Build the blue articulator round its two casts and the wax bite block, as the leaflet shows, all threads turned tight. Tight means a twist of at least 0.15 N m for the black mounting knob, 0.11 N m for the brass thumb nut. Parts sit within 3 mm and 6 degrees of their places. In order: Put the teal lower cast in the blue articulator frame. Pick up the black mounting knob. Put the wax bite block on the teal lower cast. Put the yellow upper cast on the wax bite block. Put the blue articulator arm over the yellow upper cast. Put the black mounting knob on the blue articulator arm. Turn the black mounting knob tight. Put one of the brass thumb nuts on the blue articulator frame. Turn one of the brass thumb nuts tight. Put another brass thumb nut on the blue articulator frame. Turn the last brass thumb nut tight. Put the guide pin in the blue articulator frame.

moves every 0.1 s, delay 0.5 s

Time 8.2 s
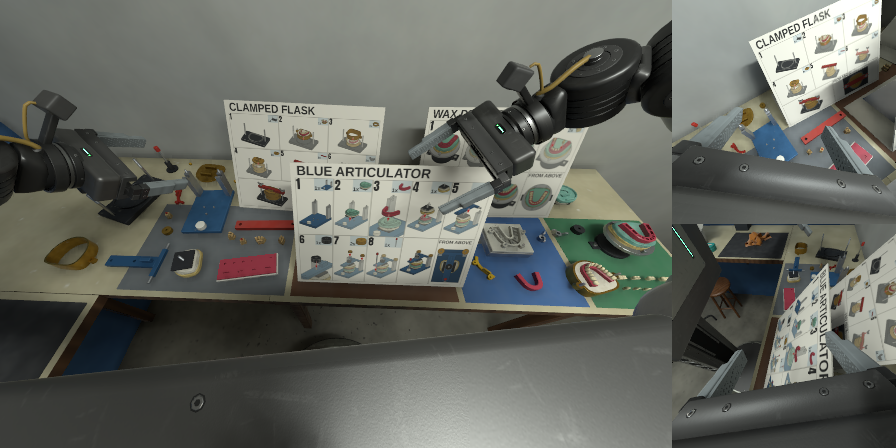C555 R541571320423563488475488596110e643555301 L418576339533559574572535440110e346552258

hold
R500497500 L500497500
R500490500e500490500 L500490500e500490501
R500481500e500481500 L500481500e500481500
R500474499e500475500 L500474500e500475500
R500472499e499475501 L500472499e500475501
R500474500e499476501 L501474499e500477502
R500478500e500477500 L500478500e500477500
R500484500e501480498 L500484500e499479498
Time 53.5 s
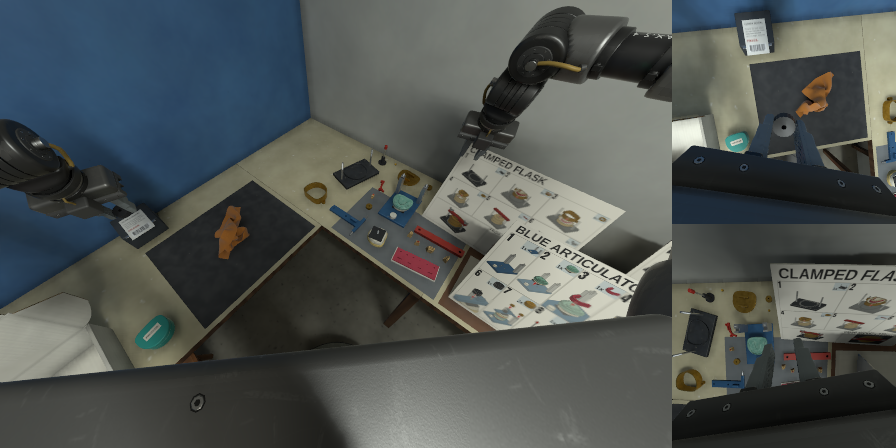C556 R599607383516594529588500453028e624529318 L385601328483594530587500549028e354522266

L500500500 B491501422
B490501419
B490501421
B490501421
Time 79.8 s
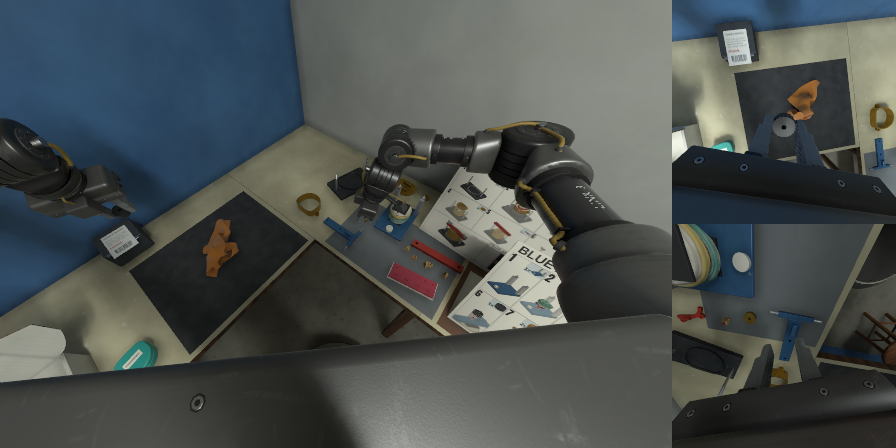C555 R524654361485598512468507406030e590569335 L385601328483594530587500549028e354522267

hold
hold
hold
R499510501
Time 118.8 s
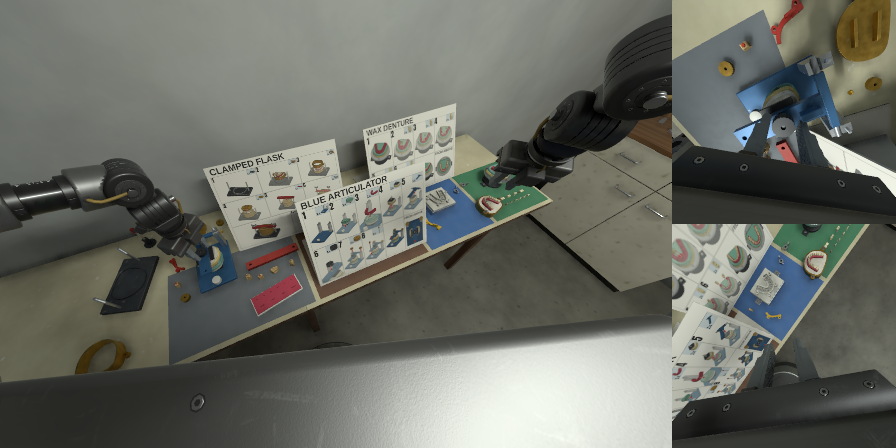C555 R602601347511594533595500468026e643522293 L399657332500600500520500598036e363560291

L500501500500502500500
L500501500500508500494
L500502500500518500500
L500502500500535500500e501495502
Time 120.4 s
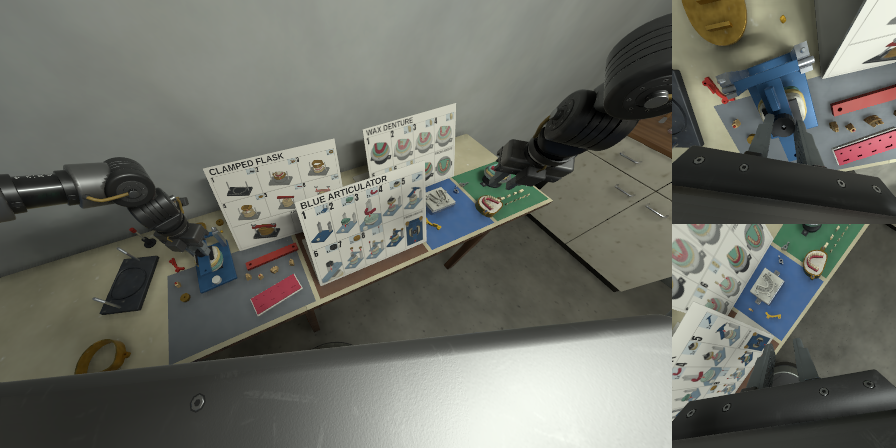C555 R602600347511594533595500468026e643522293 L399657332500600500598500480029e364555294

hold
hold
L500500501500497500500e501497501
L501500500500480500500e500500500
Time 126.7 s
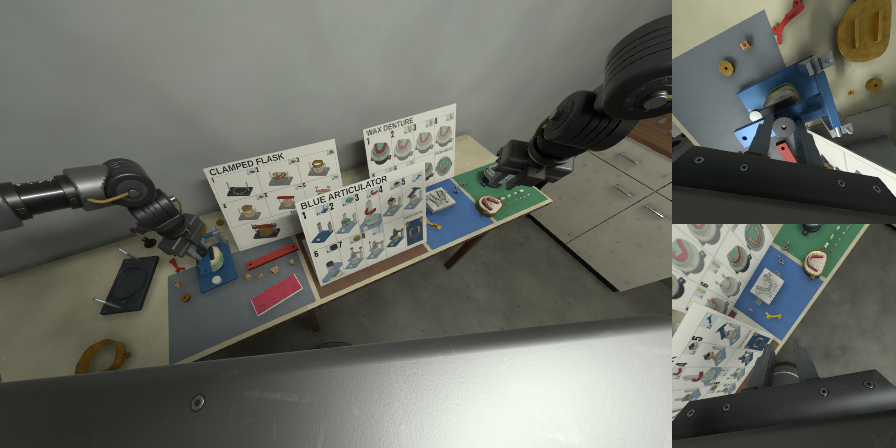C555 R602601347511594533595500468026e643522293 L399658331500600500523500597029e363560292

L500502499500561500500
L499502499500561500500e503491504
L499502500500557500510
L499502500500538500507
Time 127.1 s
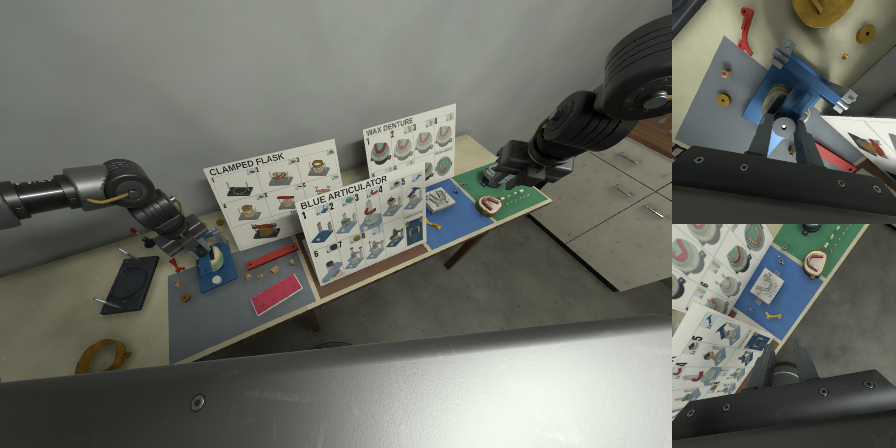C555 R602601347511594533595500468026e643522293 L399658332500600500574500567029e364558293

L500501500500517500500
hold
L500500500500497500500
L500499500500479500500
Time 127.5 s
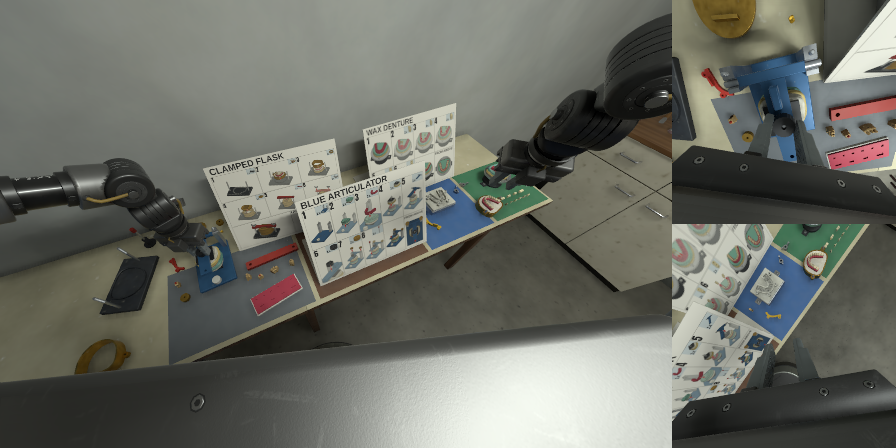C555 R602600347511594533595500468026e643522293 L399657332500600500600500491029e364555294

L500499500500461500500
L500499500500450500500
L500500500500448500500
L499500500499448500500e500504500
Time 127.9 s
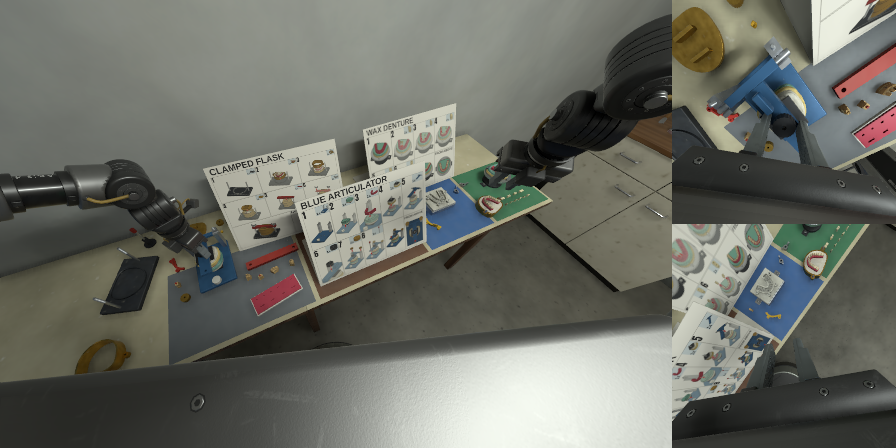C555 R602601347511594533595500468026e643522293 L399658331501600500590499457036e365554294

L499499500499447500500
L500499500500447501500
L501499499500448501500
L500500500500448500500
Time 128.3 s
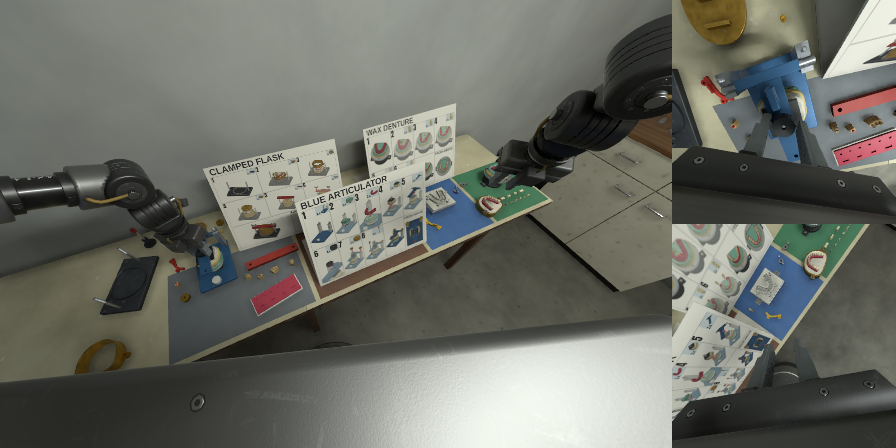C555 R602601347511594533595500468026e643522293 L400658331501600500600499500036e364556293

L499500500500451500500
L500500500500468500500
L501500500500487500500
hold
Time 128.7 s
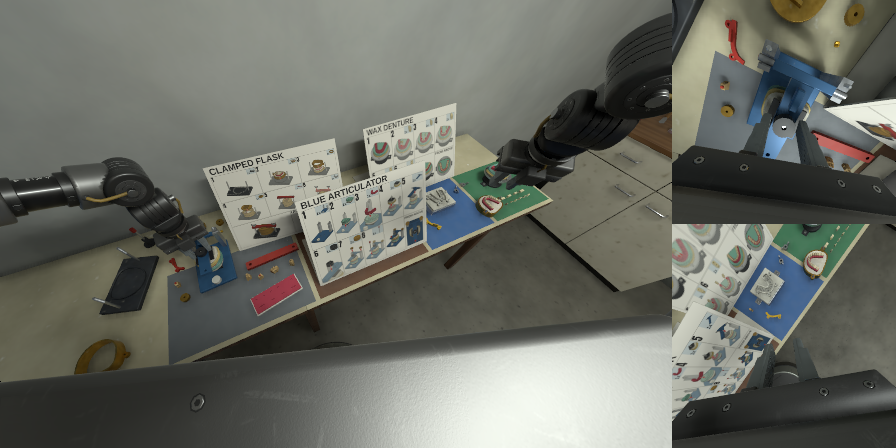C555 R602600347511594533595500468026e643522293 L399657331500600500574500567036e364557293

L500500500500500500488
hold
hold
hold
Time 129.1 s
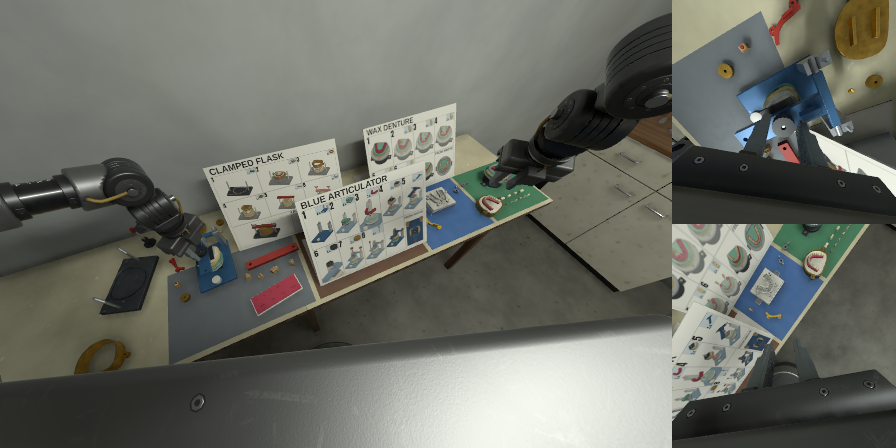C555 R602600347511594533595500468026e643522293 L399657331500600500521500598036e363560292

hold
L500500500500500500493
L500500500500500500504
hold
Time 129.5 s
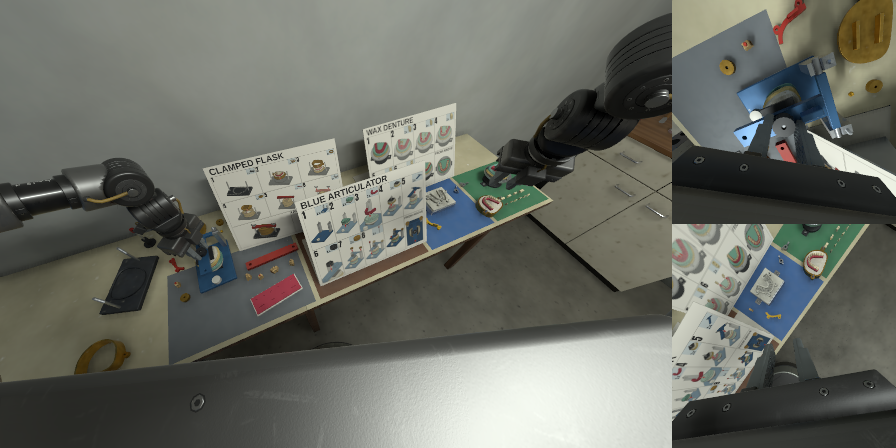C555 R602600347511594533595500468026e643522293 L399657331500600500519500598029e363560292

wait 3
L500501500500508500500e502496503
L500502500500519500500
L500502500500536500500
L500502500500550500500
L500502500500558500500
L500502500500560500500e502494503
L500502499500560500500
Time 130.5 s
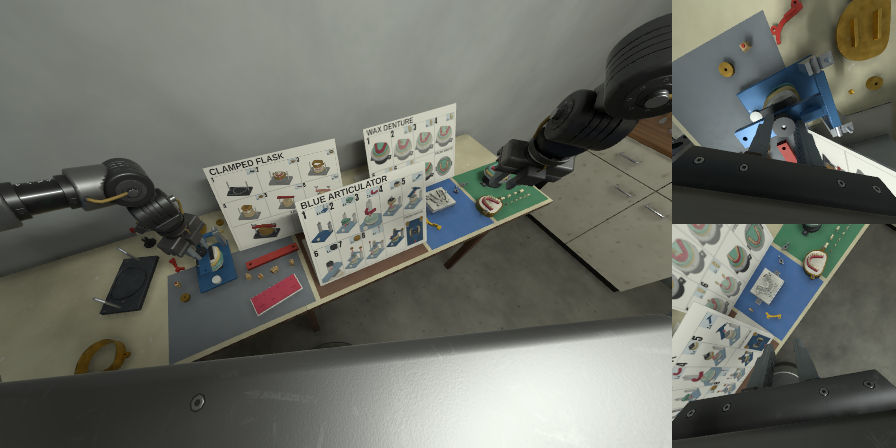C555 R602600347511594533595500468026e643522293 L399657332500600500526500597029e363560292

L500502500500560500500
L500502500500560500500e503491504
L500502500500557500510
L499502500500538500507
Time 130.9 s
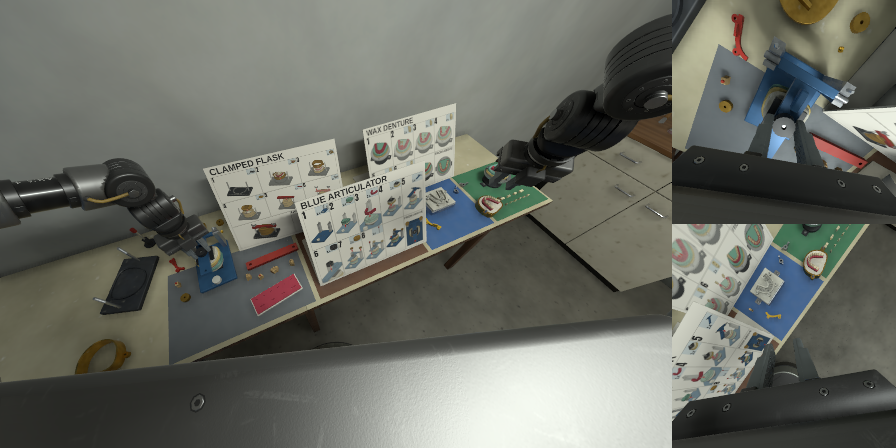C555 R602601347511594533595500468026e643522293 L399658332500600500581500558029e364558293

L499502500500516500500
hold
L500500500500497500500
L500500500500480500500
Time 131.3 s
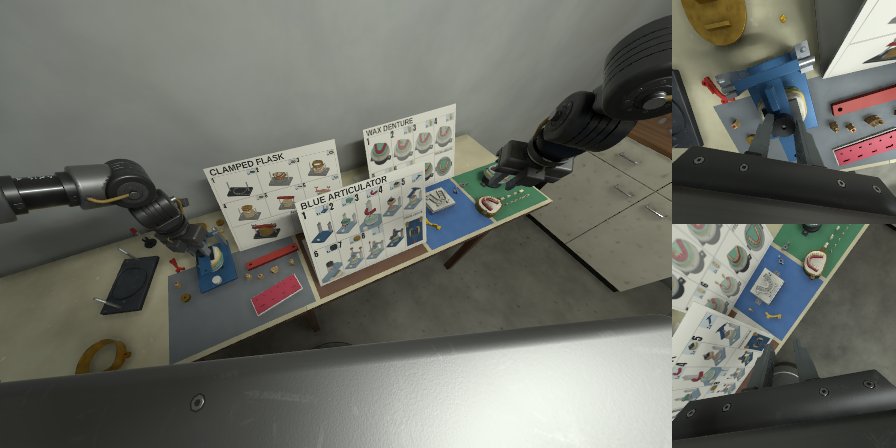C555 R602601347511594533595500468026e643523293 L399658332500600500598500480029e364556294

L500499500500461500500
L500499499500449500500
L500499500500447500500
L500500500500448500500e499503499
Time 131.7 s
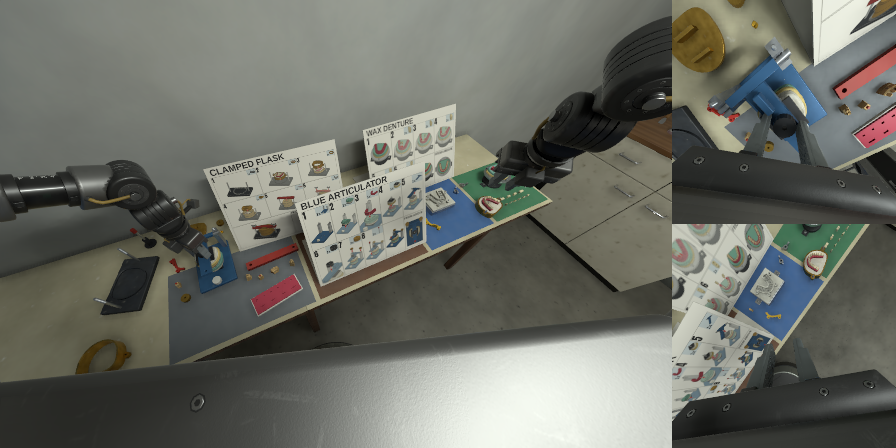C555 R602601347511594533595500468026e643523293 L399659331500600500591500458036e365554294

L500500500500448500500
L500499500500448500500
L500498500500448500500
L500500499500448500500
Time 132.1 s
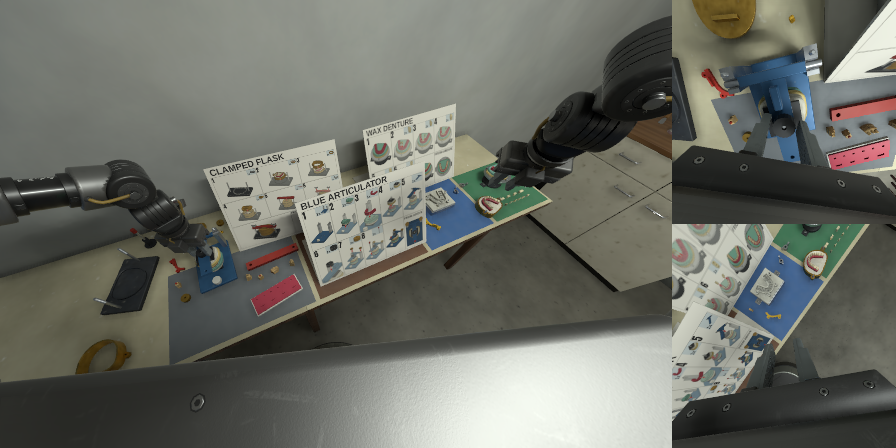C555 R602601347511594533595500468026e643523293 L399658331500600500600500510036e364556293

L500500500500451500500
L500500500499468500500
L500500500500486500500
hold
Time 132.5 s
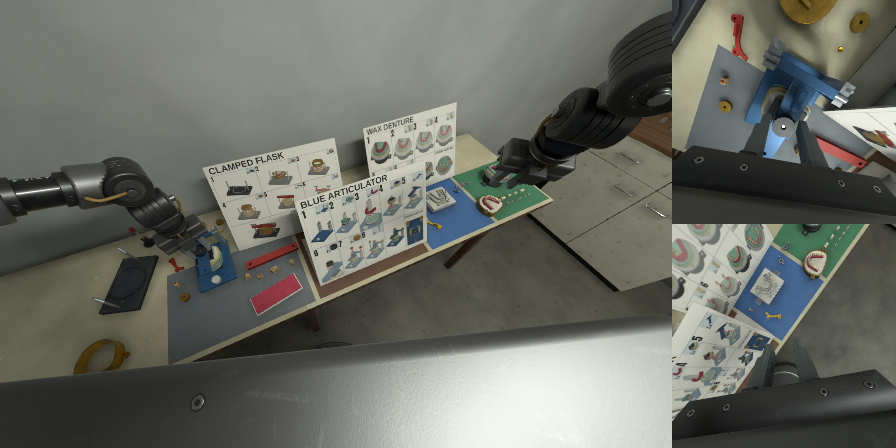C555 R602600347511594533595500468026e643522292 L399657331500600500568500573036e364557293

L500500499500500500488
hold
L500500500
hold
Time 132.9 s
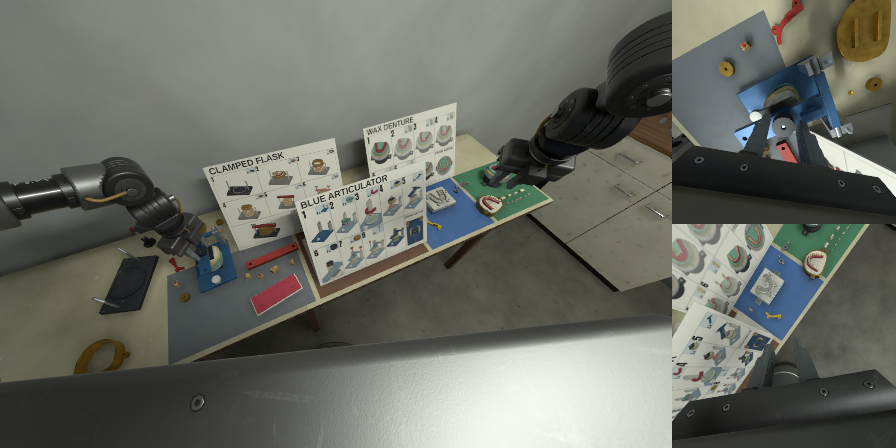C555 R602600347511594533595500468026e643522293 L399657332500600500520500598036e363560292

L500500500500502500500
L500501500500508500500
L500502500500517500494e502495503
L500502500500526500500
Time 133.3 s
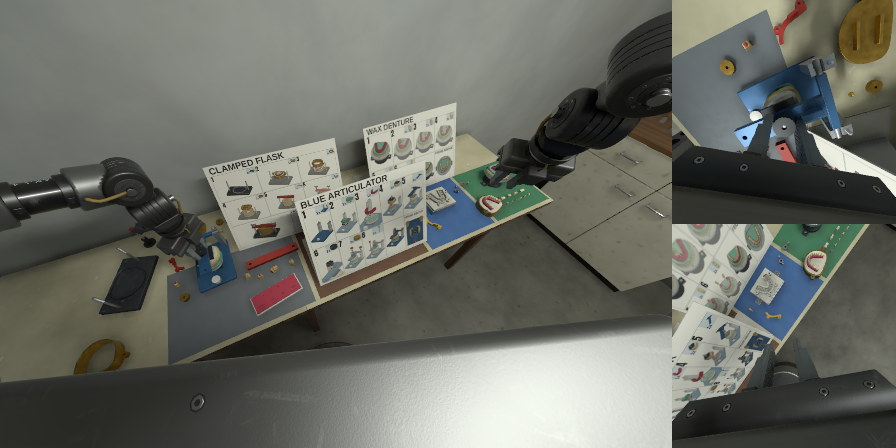C555 R602600347511594533595500468026e643522293 L399657331500600500519500598029e363560292

L500502500500533500500
L500502500500537500500
L500502500500538499500
L500502500500536499500
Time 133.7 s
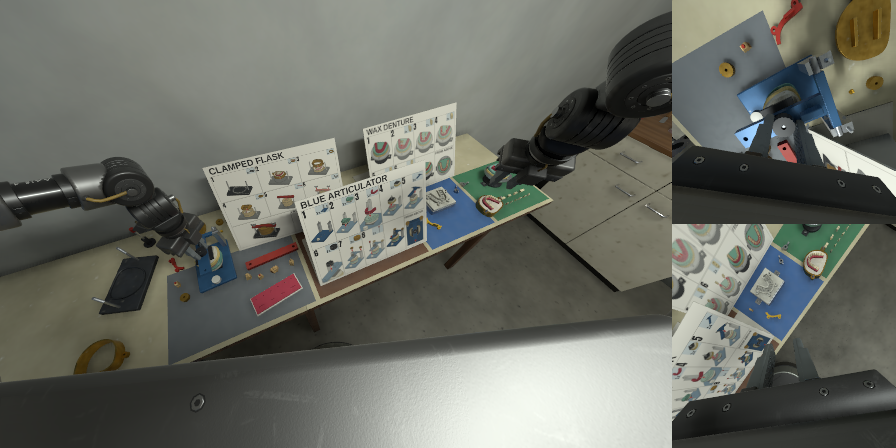C555 R602600347511594533595500468026e643522293 L399657331500600500526500597028e363560292

L500502500500535500500
L500502500500535500500
L500502500500535500500e502495503
L500502500500535500500
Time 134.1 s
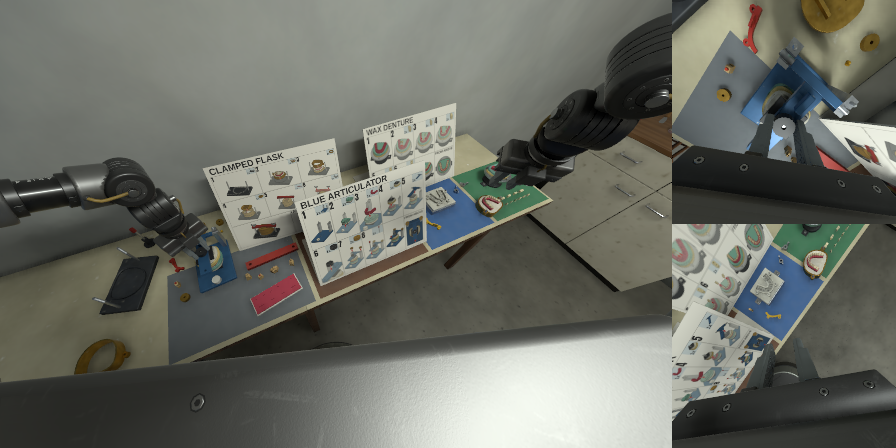C555 R602600347511594533595500468026e643522293 L399657332500600500565500576028e364558293

L500502500500533500500
L500502500500522500500
L500501500500510500500
hold
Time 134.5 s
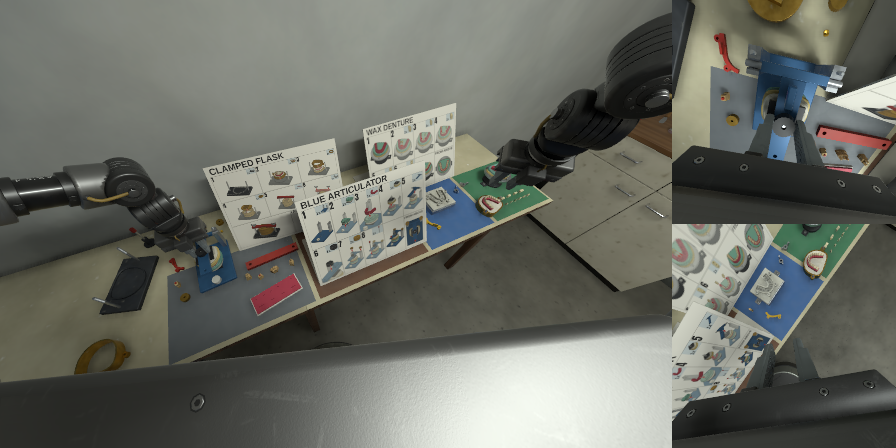C555 R602600347511594533595500468026e643522293 L399657332500600500592500538029e364557293

hold
L500501500500513499500
L500501500500524499500
L500501499500521500500
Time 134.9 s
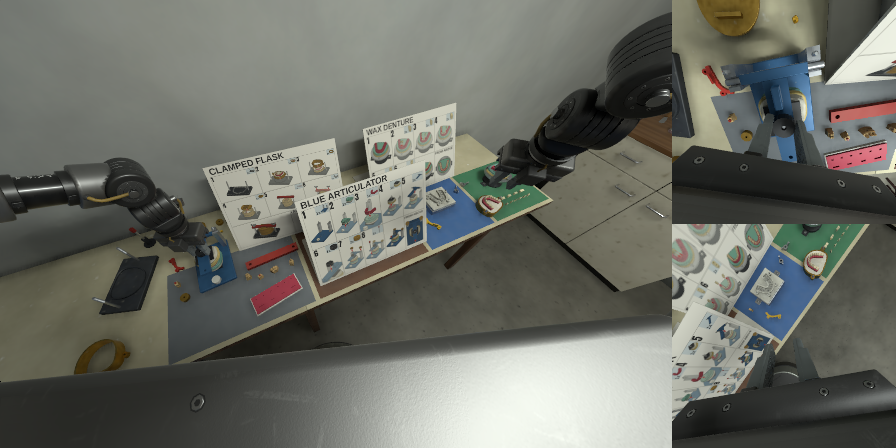C555 R602600347511594533595500468026e643522293 L399657332500600500600500503029e365555294

hold
hold
hold
L499501499500513500500
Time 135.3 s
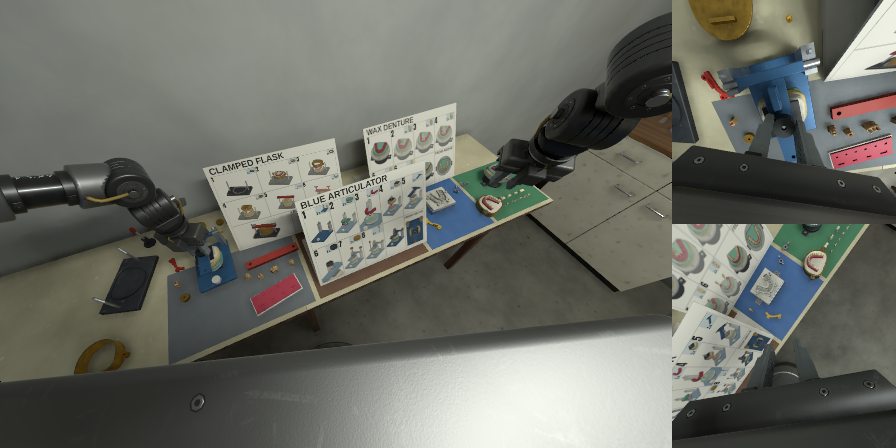C555 R602600347511594533595500468026e643522293 L399657332500600500600500492029e365555294

L499501499500524500500
L499501499500521500500e502496503
hold
L500500500500502500504
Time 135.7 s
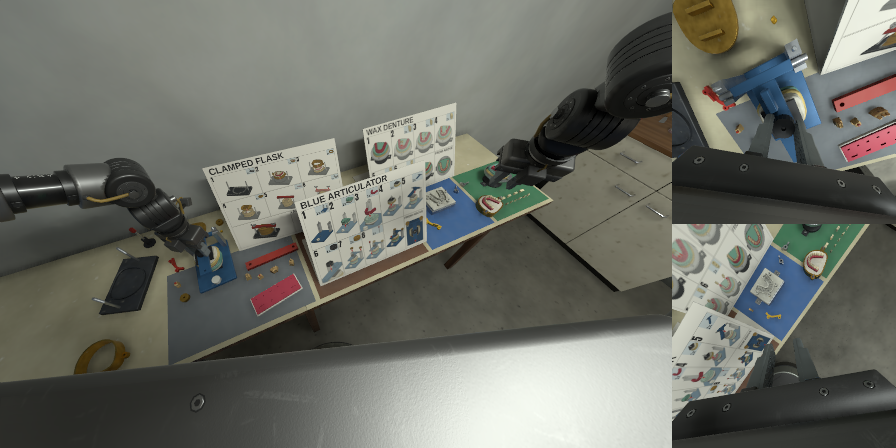C556 R602600347511594533595500468026e643522292 L399657332500600500598500480028e365555294

hold
hold
hold
hold
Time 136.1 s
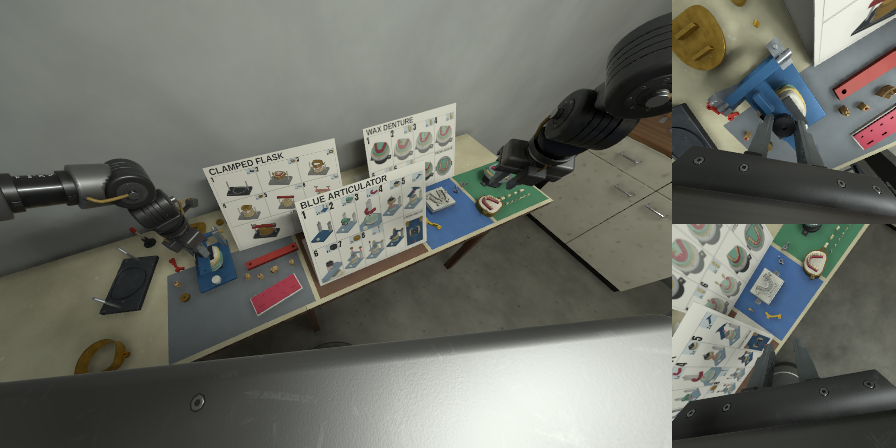C555 R602600347511594533595500468026e643522293 L399658331500600500591500459029e365554294

L500500500500500500510
L500500500500500500507
hold
hold
L500500500500491500500
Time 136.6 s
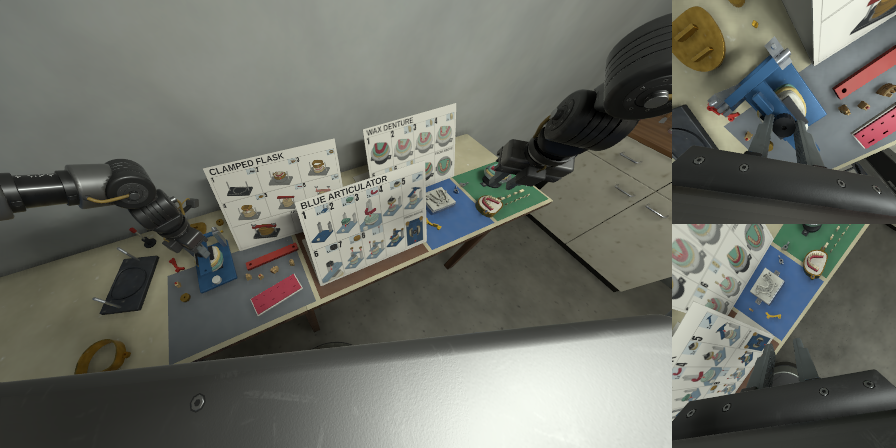C555 R602600347511594533595500468026e643522293 L399658331500600500591500458029e365554295

L500499500500475500500
L499499500500462500500
L499499500500458500500
L500499500500457500500
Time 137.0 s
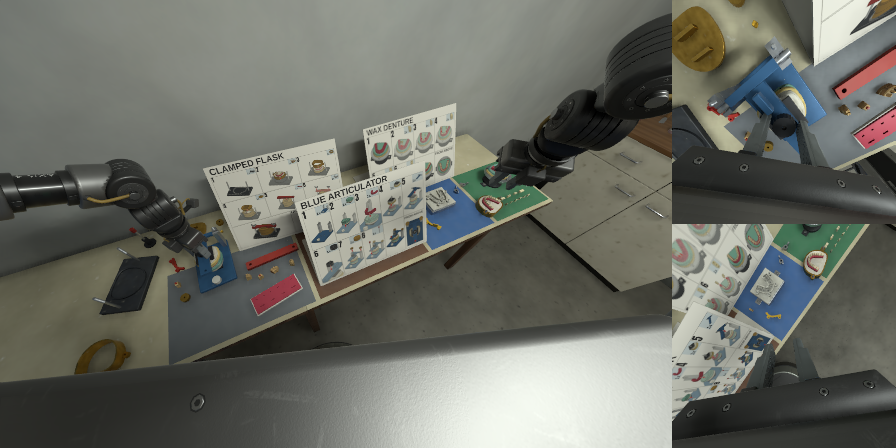C555 R602600347511594533595500468026e643522293 L399658331500600500591500458036e365554295

L500499500500456500500e498503497
L500500500500465500488
L500500500500481500500
hold
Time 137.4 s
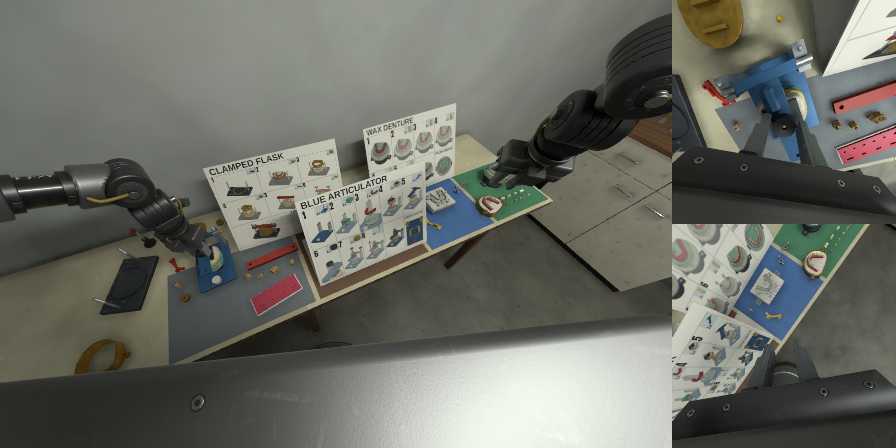C555 R602600347511594533595500468026e643522293 L399658331500600500600500493036e365555294

hold
L500501500500507500500
L500502500500519500494
L500502500500522500500
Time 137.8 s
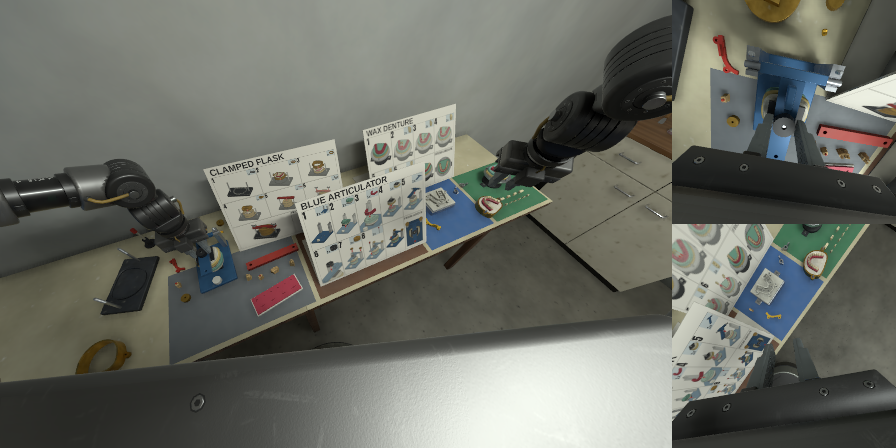C555 R602601347511594533595500468026e643523293 L399658332500600500590500544029e364557293

L500502499500515500500
hold
hold
L500502500500501500510
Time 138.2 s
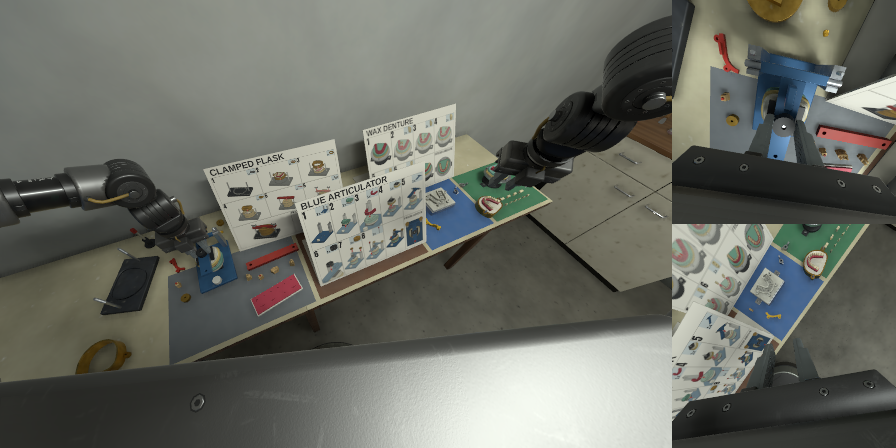C555 R602601347511594533595500468026e643523293 L399658332500600500591500540028e364557293

L500502500500501500507
hold
hold
L500497499
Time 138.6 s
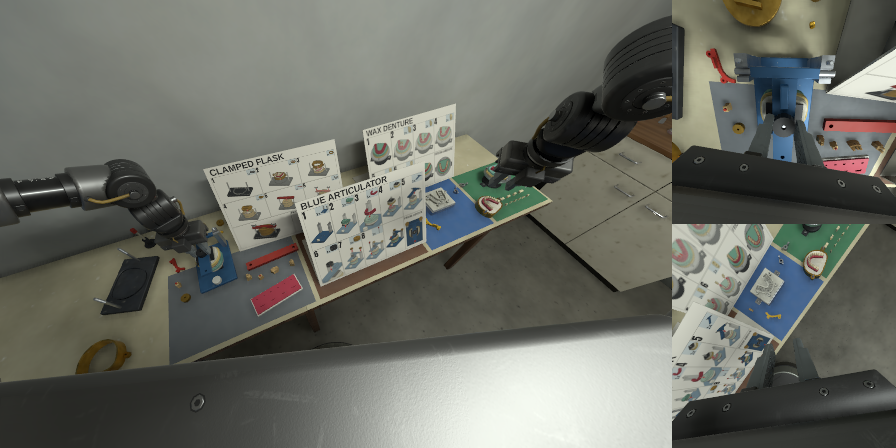C555 R602601347511594533595500468026e643523293 L399658332500600500597500525029e364557293

L500486499
L498474497500499500506
L493473488500493500500
Re499500500 L487480477500487500500e483487478
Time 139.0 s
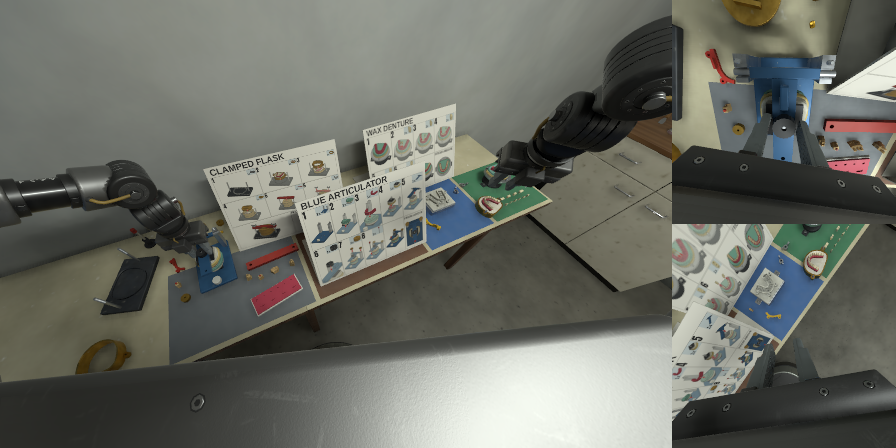C555 R602601347511594533595500468026e643523293 L399659331500600500597500525036e364557293

L482496469499482500500
L480510467499481500500
L480522467499480500500
L481526467500480500500
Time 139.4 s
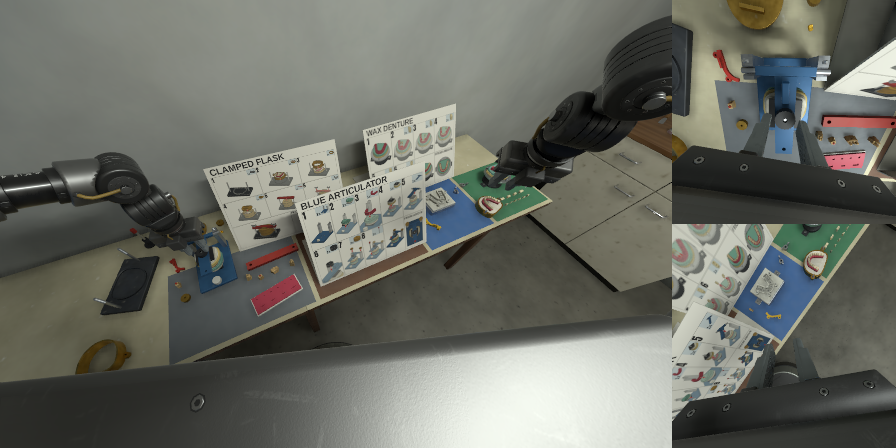C556 R602601347511594533595500468026e643523293 L399652331500600500597500526036e363555292

L482530467500481500500
L482532469500483500500
L487531477500487500500
L492526487500492500500
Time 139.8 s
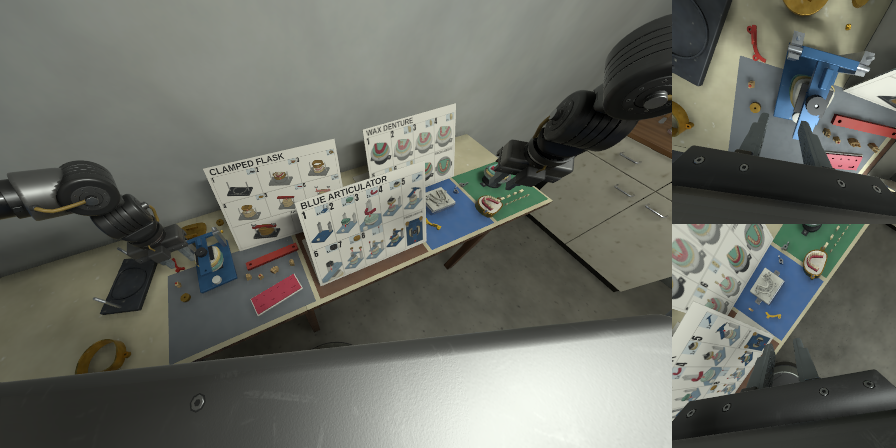C555 R602601347511594533595500468026e643522293 L392651319500600500588500548042e356552282

L497516495
hold
hold
hold
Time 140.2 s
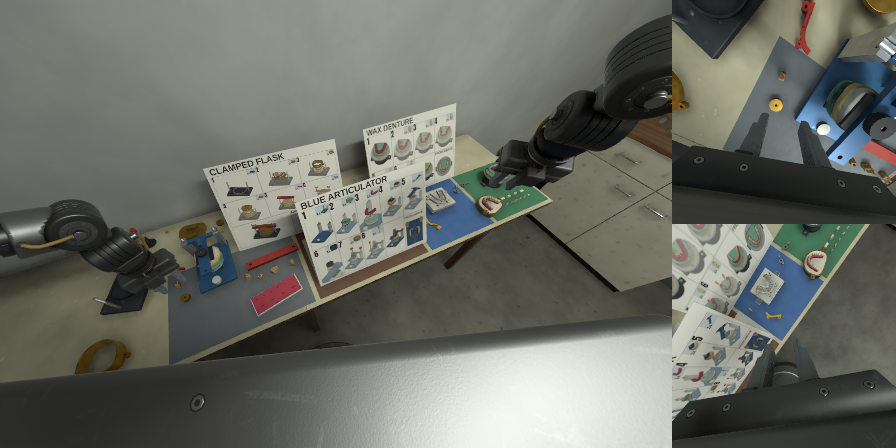C555 R602601347511594533595500468026e643522293 L385663306500600499573500569042e351559271

hold
L500510499
L500520499e504508507
L501527499e505511509
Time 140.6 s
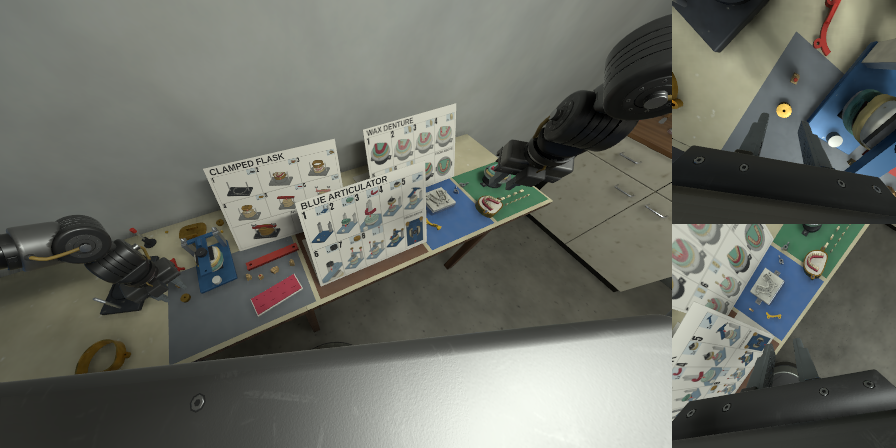C556 R602601347511594533595500468026e643522292 L383669304500600499569500572042e350562269

L501526500
L501522500
L500516500501500500500
L500509500
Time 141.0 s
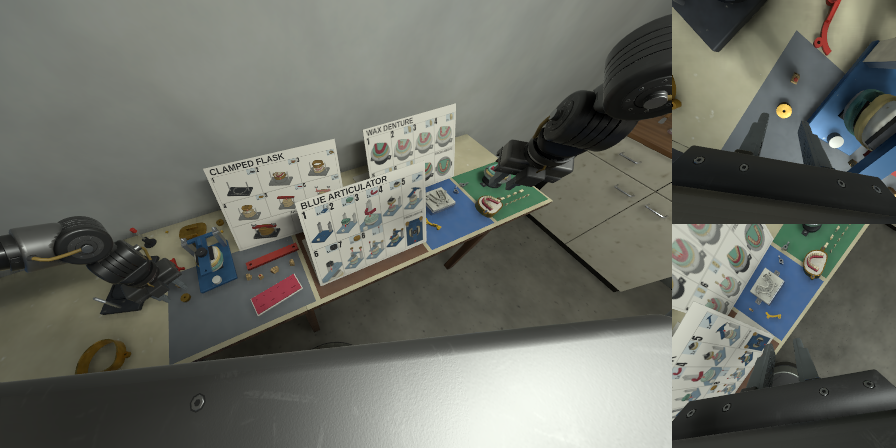C555 R602601347511594533595500468026e643522293 L383671304500600499569500572042e350563269

hold
hold
L500499500500500500479
hold
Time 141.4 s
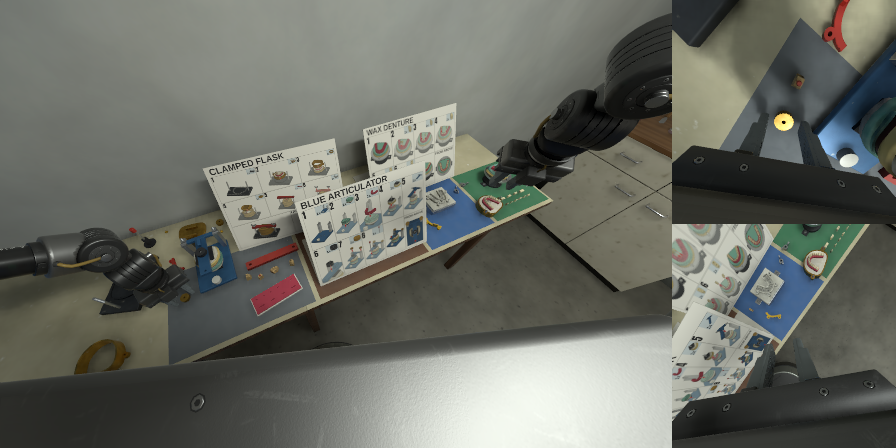C556 R602600347511594533595500468026e643522292 L384681304500600499569501572042e353567273

hold
hold
hold
hold
L500500500500500500494
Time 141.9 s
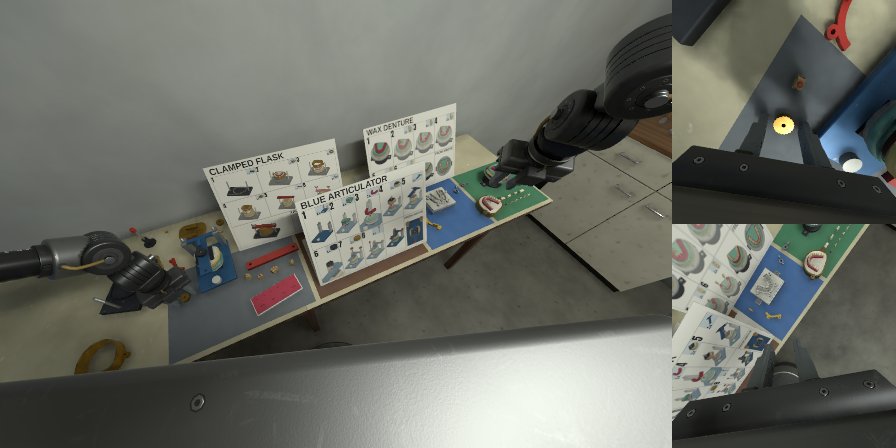C555 R602600347511594533595500468026e643522293 L384682304500600500569500572042e353569273

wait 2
L500487500
L500473500
L500458504500498500500
L500452508500495500500
L499451517500491500500e498474501
L497457525499486500500e502477509
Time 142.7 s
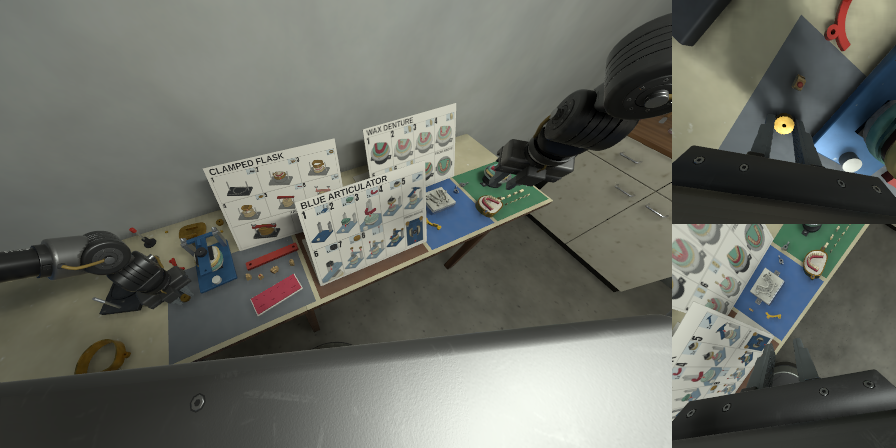C555 R602600347511594533595500468026e643522293 L384682304500600500569500572025e353569273

L497466533499483500500
L497475535499481500500
L497483535500481500500
L497487535500481500500
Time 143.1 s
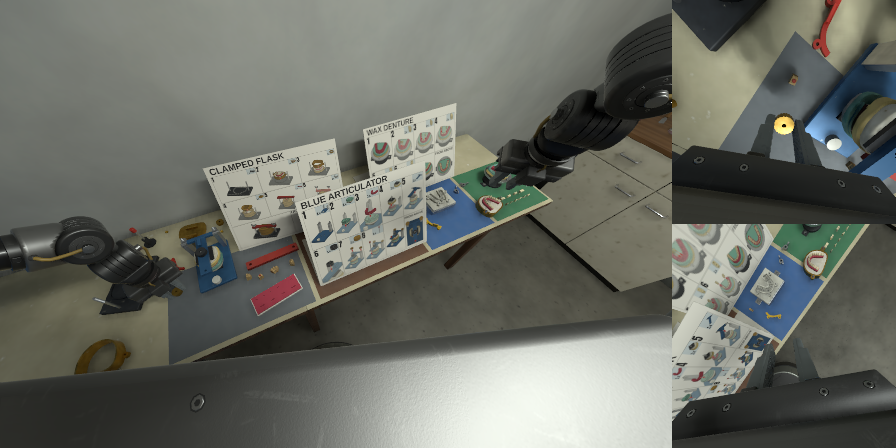C555 R602600347511594533595500468026e643522293 L384668306500600501567499574025e350562269

L497490534500482500500
L497491535500482500500
L497494535500481501500
L497498534500482501500
